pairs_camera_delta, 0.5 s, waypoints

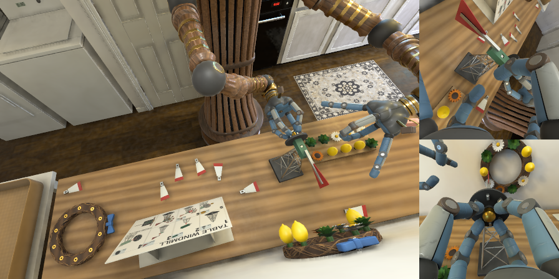R 339 -30 793, 27 85 -46, -54 53 66, 32, tips 0 -26 179, 26 0 179, 0 26 179, -26 0 179. L 468 -5 683, -68 50 54, -68 -17 -71, 30, tips 0 24 163, 146 0 158, 0 -25 163, -146 0 157. Base. Camera 1754, -9 -46 -88

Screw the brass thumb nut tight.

R: position x=+0 y=+1 z=+0 rotation rx=+0.3 ry=+0.1 rz=+0.1 grip=-10 thumb thumb_x=+0 thumb_y=+5 thumb_z=+0 index index_x=-5 index_y=+0 index_z=+0 middle middle_x=+0 middle_y=-5 middle_z=+0 ring ring_x=+5 ring_y=+0 ring_z=+0 | L: position x=-1 y=+0 z=+0 grip=-1 thumb thumb_x=+0 thumb_y=+0 thumb_z=+0 index index_x=+0 index_y=+0 index_z=+1 middle middle_x=+0 middle_y=+0 middle_z=+0 ring ring_x=+0 ring_y=+0 ring_z=+0 | base forward=+0 left=+0 turn_left=+0.0
